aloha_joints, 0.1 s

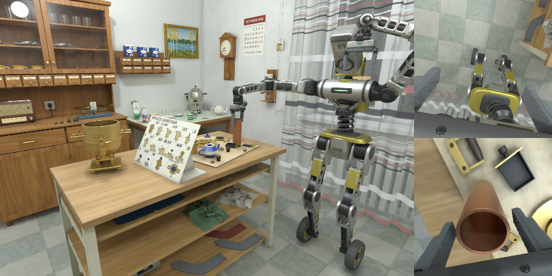R joints 101 76 -108 74 94 -84 -94, 426 -536 174, 0 0 -100, 100 3 0, 76. L joints 158 33 -112 94 146 -107 57, 307 148 528, 0 0 -100, 0 -100 0, 110. Torso joints 467. Base. Camera 1644 659 524, -60 -76 -27, -78 62 -1
[2.764, 0.581, -1.954, 1.633, 2.552, -1.863, 1.003, 1.00, 1.760, 1.324, -1.877, 1.300, 1.648, -1.466, -1.638, 0.69, 0.467, 0.000, 0.000, 0.000]

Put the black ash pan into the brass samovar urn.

[2.764, 0.582, -1.954, 1.633, 2.552, -1.863, 1.003, 1.00, 1.750, 1.325, -1.877, 1.301, 1.648, -1.454, -1.639, 0.69, 0.467, 0.000, 0.000, 0.000]
